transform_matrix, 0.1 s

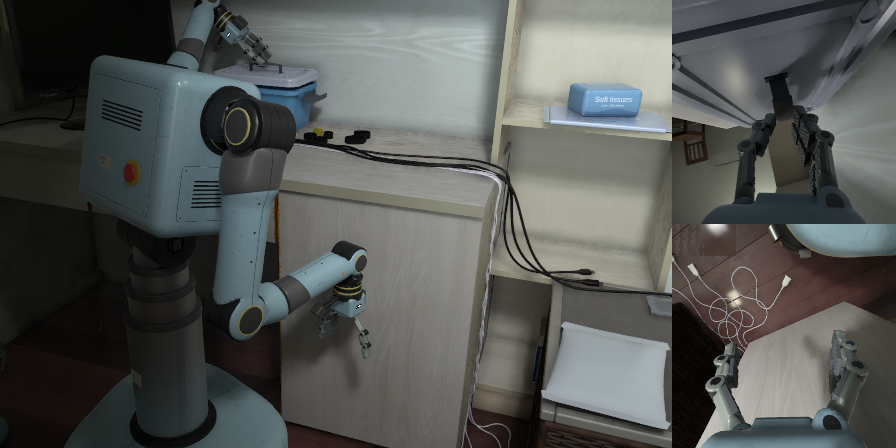R 331 -237 419, 0 0 -100, 0 100 0, 104. L 674 434 976, 42 -60 -68, 91 32 28, 22. Camera -632 -1084 1260, 68 63 -38, 68 -73 2
right matrix: -1.000 0.000 -0.001 0.331 0.000 1.000 -0.001 -0.237 0.001 -0.001 -1.000 0.419; gripper: 0.104
left matrix: -0.045 0.906 0.420 0.674 0.732 0.316 -0.604 0.434 -0.680 0.281 -0.678 0.976; gripper: 0.022

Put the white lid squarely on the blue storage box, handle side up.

left matrix: -0.032 0.912 0.409 0.676 0.733 0.300 -0.611 0.433 -0.680 0.280 -0.678 0.970; gripper: 0.000
